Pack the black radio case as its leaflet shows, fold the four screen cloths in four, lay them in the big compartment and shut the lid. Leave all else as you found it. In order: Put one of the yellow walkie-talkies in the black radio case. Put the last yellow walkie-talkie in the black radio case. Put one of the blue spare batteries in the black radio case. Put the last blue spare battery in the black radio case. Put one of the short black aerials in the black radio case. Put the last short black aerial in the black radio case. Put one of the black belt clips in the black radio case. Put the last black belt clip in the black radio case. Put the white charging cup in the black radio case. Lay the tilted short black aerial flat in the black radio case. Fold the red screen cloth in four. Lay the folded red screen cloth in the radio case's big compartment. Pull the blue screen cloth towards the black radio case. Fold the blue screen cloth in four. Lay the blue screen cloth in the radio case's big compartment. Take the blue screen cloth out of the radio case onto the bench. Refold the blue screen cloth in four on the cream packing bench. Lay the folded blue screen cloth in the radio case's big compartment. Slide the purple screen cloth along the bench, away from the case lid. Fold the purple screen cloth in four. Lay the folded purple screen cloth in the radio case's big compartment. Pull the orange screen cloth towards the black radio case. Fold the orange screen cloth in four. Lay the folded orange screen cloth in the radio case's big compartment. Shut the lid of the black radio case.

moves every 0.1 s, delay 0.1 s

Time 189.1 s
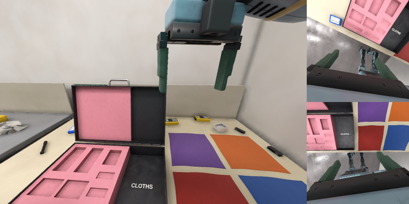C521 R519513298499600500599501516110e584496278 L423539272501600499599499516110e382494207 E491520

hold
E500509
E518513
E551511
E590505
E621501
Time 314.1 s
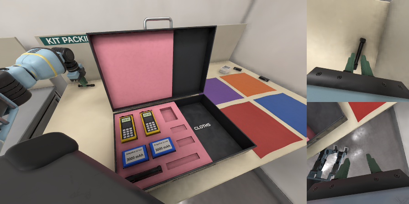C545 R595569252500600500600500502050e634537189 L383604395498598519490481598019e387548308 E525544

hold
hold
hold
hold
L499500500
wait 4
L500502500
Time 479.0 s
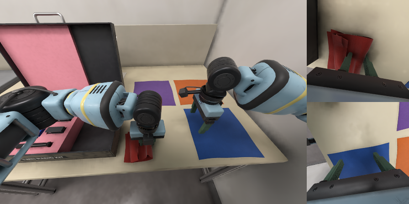C545 R545590309500600500493500600090e614550279 L493606292493600500599507510035e420552294 E500545

L501503500500500499495
hold
hold
hold
L500503500500500499494
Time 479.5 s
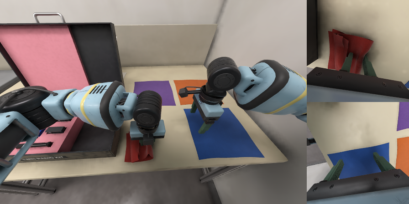C545 R545590309500600500493500600090e614550279 L493606292494600500599506510030e420552294 E500545

hold
hold
hold
L500503500500500500495
hold
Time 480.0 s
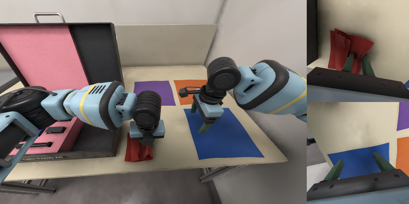C545 R545590309500600500493500600090e614550279 L493606292494600500599506510021e419552294 E500545

hold
hold
L500503500500500500490
L501503500500500500490
L501503499500500499494
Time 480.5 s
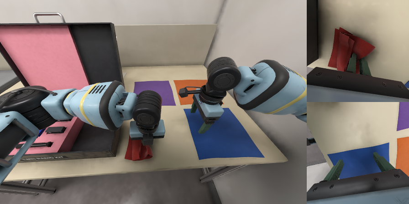C545 R545590309500600500493500600090e614550279 L493606292494600500599506510011e420552294 E500545

L501503499499500499494
hold
L500503500500500500500
hold
L499503500500500500490
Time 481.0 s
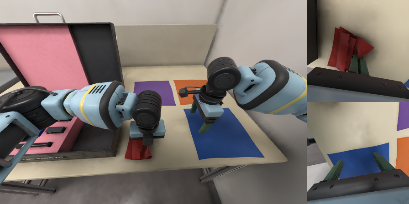C545 R545590309500600500493500600090e614550279 L494606292494600500599506510005e419552294 E500545

hold
hold
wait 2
L499497500
L498493500500500499500
L497488500500500498500
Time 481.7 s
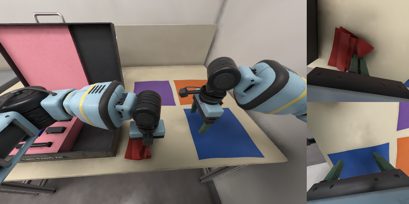C545 R545590309500600499493501600090e614550279 L493604292495600500599505510004e418551294 E500545

L497483500500501498500
L497480500500501498500
L496479500500500498500
L496478501500500498500
L495479502
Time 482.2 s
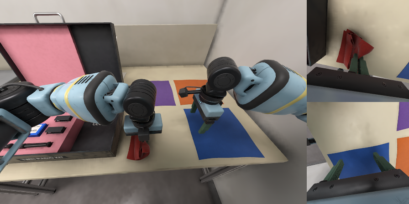C545 R545590309500600500493500600090e614550279 L491595292499600500600501509004e415547293 E500545

L495479504
L495479505500501500500
L494480505
L494480505
L494479505500501500500e495485498
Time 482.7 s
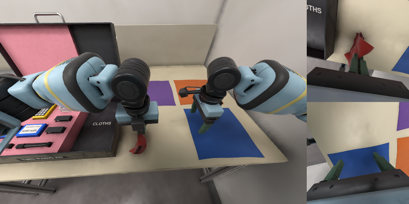C545 R545590309500600500493500600090e614550279 L489583295500600500600500508004e412541293 E500545

L495479505e495477497
L495481504e494475496
L495483503e497484497
L497487503499501500500e497490498
L498491502e499494499
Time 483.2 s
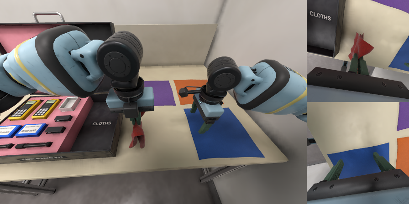C545 R545589309500600500493500600090e614550279 L486573297500600500600500507004e410531291 E500545

L498496501
hold
hold
hold
hold
